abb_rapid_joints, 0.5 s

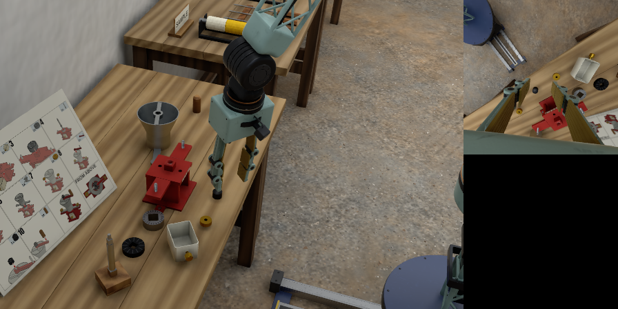R joints -32 48 103 -16 28 88, 724 377 141, 9 -10 -99, 66 75 -2, 62. Torso joints 222. Camera 446 1470 1078, 20 -77 -61, -95 -29 6
MoveAbsJ [-31.8,48.4,102.9,-16.2,28.3,87.6], vmax, fine, tool0;
g_MoveTo 62.4;
Set_torso [221.8];

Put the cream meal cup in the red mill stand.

MoveAbsJ [-38.7,55.6,89.4,-15.6,35.8,100.6], vmax, fine, tool0;
g_MoveTo 47.6;
